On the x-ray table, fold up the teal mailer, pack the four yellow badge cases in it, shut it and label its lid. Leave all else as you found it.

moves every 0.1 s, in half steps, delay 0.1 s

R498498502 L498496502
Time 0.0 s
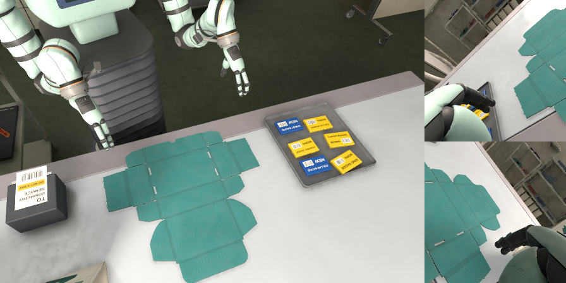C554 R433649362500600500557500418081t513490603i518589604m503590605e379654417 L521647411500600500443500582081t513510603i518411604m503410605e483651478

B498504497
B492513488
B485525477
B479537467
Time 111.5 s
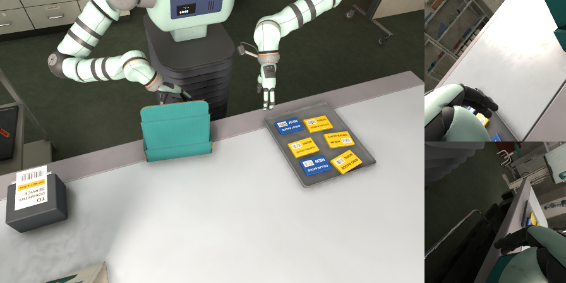C554 R475678412510596474596498528081t513490603i518587605m503589605e383654438 L547662410500600500481500598067t513500604i518421605m503421605e603588465

R496510468
R499504470500500500500
R501500478
R503496484500496500500
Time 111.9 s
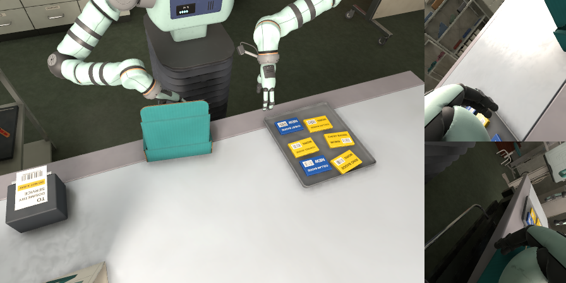C554 R474681406510596474596498528081t513490603i518587605m503589605e383653436 L547662410500600500481500598067t513500604i518421605m503421605e603588465

R503496480500492500500
R503498472500490500500
R506496464500488500500
R506496460498488500500
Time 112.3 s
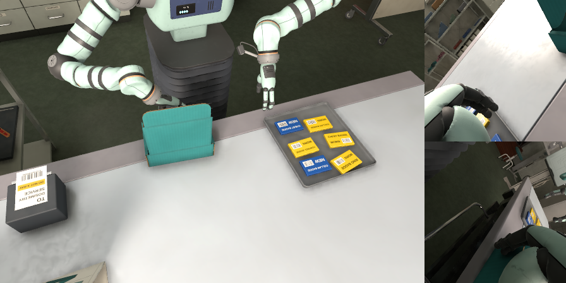C554 R475681400511596475594498533081t513490603i518587605m503589605e385652433 L547662410500600500481500598067t513500604i518421605m503421605e603588465

R506498460498488500500e525502475
R506496462500488500500
R508496468
R509496476
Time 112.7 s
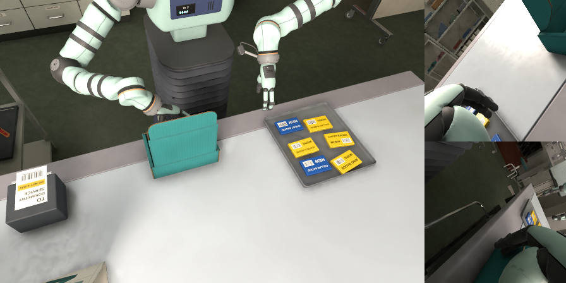C554 R476681391513596476591498542081t513490603i518587605m503589605e390651427 L547662410500600500481500598067t513500604i518421605m503421605e603588465

R507496484
R502498494
R495498512
R487496527
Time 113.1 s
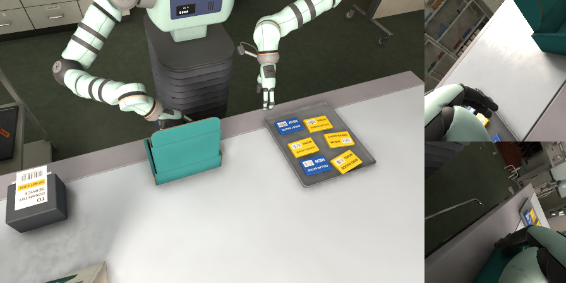C554 R478681387514596476591498542081t513490603i518587605m503589605e392651425 L547662410500600500481500598067t513500604i518421605m503421605e603588465

R463486520
R438476505
R419470484e453466522
R407464468e457460520
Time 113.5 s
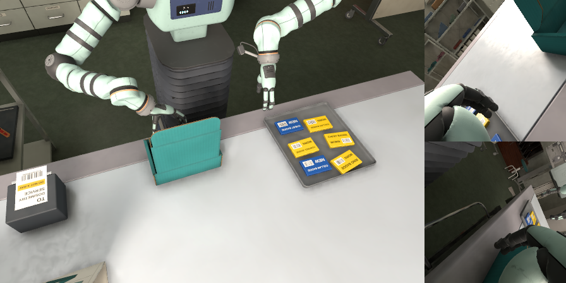C554 R469678390514596476591498542081t513490603i518587605m503589605e384648429 L547662410500600500481500598067t513500604i518421605m503421605e603588465

R404460459e459454516
R404460457t500507501i500498500m500497500e465454512
R412462458500504498500t500512501i500492500m500492500
R424462456500512496500t500515501i500489500m500488500
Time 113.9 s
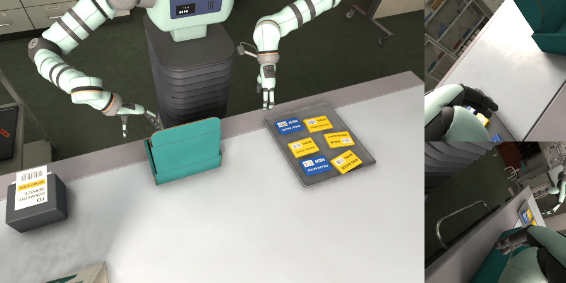C554 R449671382514596476591497542081t513491604i518586605m503589605e375638434 L547662410500600500481500598067t513500604i518421605m503421605e603588465

R448466456500524492500t500512500m500488500
R472470453501538486500t500510500i500491499m500488500
R490474451501546482500i500495500m500490500
R500476450501552478500i500495500m500495500
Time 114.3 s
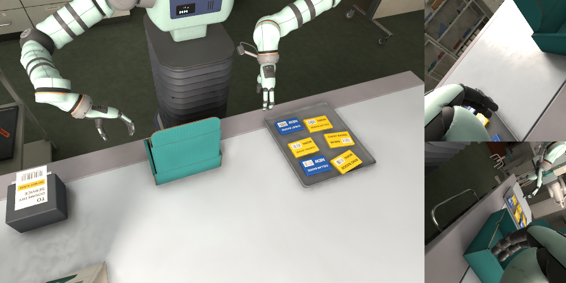C554 R436664372517595474596490525055t513507605i518574605m503575605e371634436 L547662410500600500481500598067t513500604i518421605m503421605e603588465

R502476450501554478500t500503500i500498500m500500499
R502476452501554478500t500510499i500494500m500499500 L504498500
R502476452499554476500t500501500i500498500 L517502489500498500500
R504476452499552476500t500507499i500494500m500495500 L533506476500496500500
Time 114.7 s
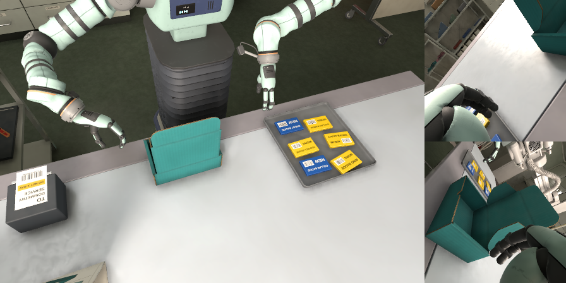C554 R436659360521593468595474486044t513513604i518569605m503570605e372637438 L547662410500600500481500598067t513500604i518421605m503421605e603588465

R504476450501552478500t500496500i500501500m500498500e510516494 L556512457500494500500
R504474450501554478500i500501500e512514491 L573518441498492500500
R506474452499554478500m500501500e515516489 L581520436498492500500
R506474452499554478500e525526483 L581518436498492500500
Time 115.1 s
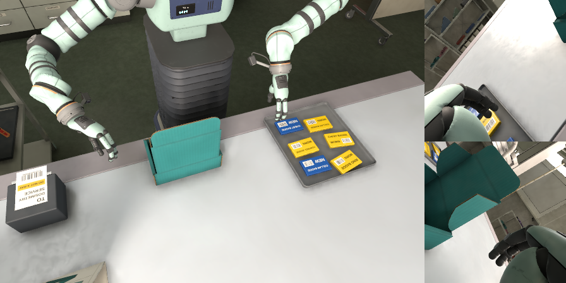C554 R436654348522589461576459450041t513514604i518567605m503567605e373640437 L558665400500600501477499597067t513500604i518421605m503421605e605591467

R504476452499554476500e541540478 L581520436498490500500
R504476452499552478500e553548474 L577518438498492498500
R504478462501542482500 L560514451498494498500
R505484474501530488500 L542510466498494500500
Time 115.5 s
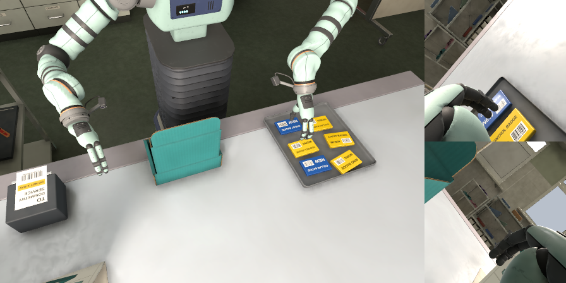C554 R437650337520586453543449425043t513512604i518567605m503568605e381647433 L576670385500600500471500596067t513500604i518421605m503421605e605595466

R505490488498516494500 L523502483
R502494500498506498500
R500494504
hold
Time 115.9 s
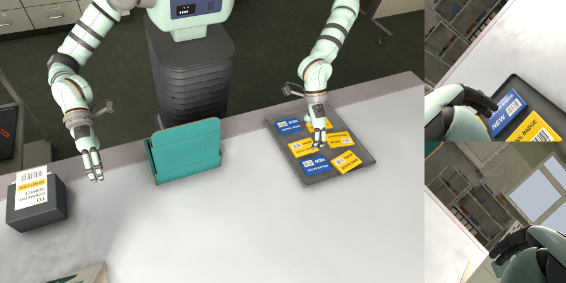C554 R438648333518585450529447420043t513512604i518567605m503568605e386651431 L582671380500600500468500595067t513500604i518421605m503421605e604597464

L500502502
L500518502500498500500
L500536504500496500500
L500552506500496500500
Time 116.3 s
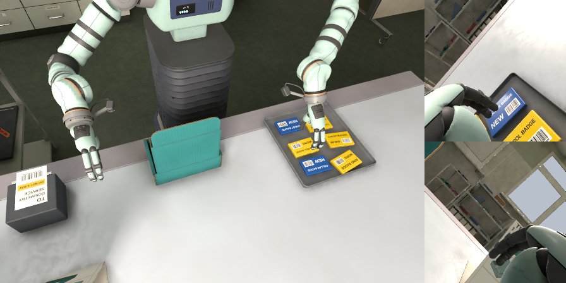C554 R437648333518585450529447420043t513512604i518567605m503568605e386651431 L582673380500600500468500595067t513500604i518421605m503421605e604598464

L500558506500496500500
L500544506
L502526504500498500500
L500510502
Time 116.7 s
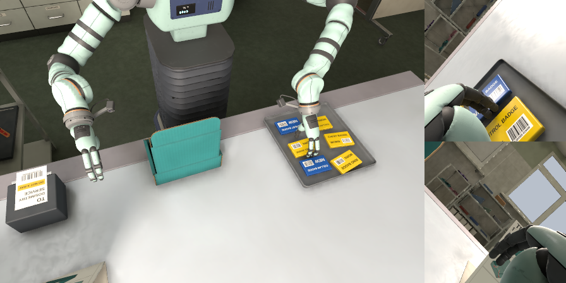C554 R437648333518585450529447420043t513512604i518567605m503568605e386651431 L582685381500600500465500594067t513500604i518421605m503421605e603606462

hold
hold
Lt500497500i500503500m500503501
Lt500494500i500505500m500506500
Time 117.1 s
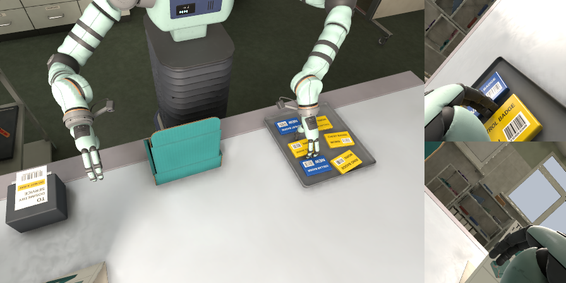C554 R437648333518585450529447420043t513512604i518567605m503568605e386651431 L582686381500600500465500594067t513500604i518421605m503421605e603607462

Li500505500
Lt500494500i500505500
Lt500494500i500506500m500505501
Lm500505501
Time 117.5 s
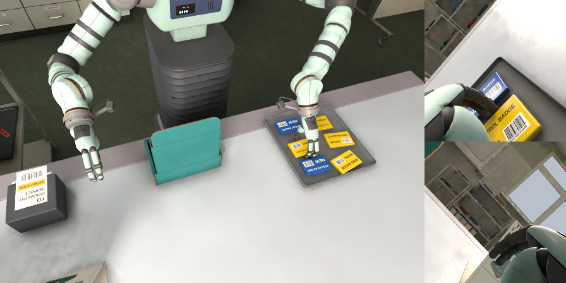C554 R437648333518585450529447420043t513512604i518567605m503568605e386651431 L581686381500600500465500594057t513495604i518426605m503425605e603607462

Lt500495500i500506500m500505500
Lt500500501i500500501
Lm500505500
Lt500496500i500503500m501500500
Lt500489499i500506499m501500500
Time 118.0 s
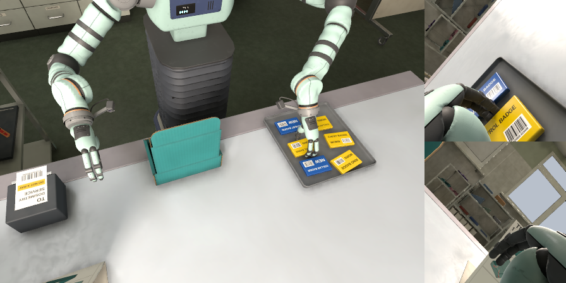C554 R437648333518585450529447420043t513512604i518567605m503568605e386651431 L581686381500600500465500594054t513495605i518428606m503429605e603607462

Lt501483498i500510499m500502500
Lm500504500
Li500510500m500505500
hold
hold
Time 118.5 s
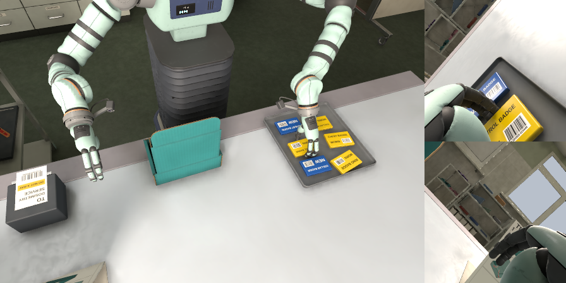C554 R437648333518585450529447420043t513512604i518567605m503568605e386651431 L581686381500600500465500594052t513492604i518429605m504428605e603607462

L500486504e498486498
L498466504
L488446505
L471436513
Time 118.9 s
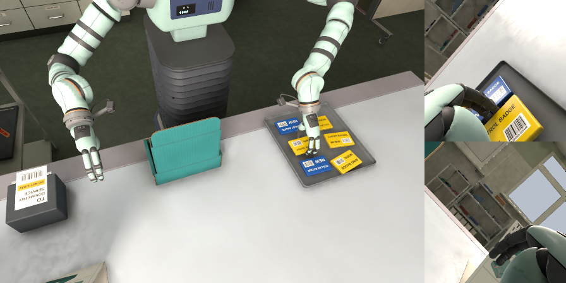C554 R438648332518585450529447420043t513512604i518567605m503568605e386651431 L581682381500600500465500594051t513492604i518429606m504428605e603604462

L437446521
L405464530
L386474535e468480466
L376478538500502500500e458482458
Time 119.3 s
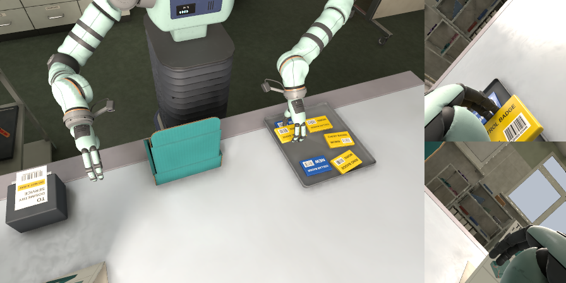C554 R437648333518585450529447420043t513512604i518567605m503568605e386651431 L565672386500600500465500594051t513492604i518429606m504428605e602597461

L374480538e446484451
L374480538
L374478538
L374480534
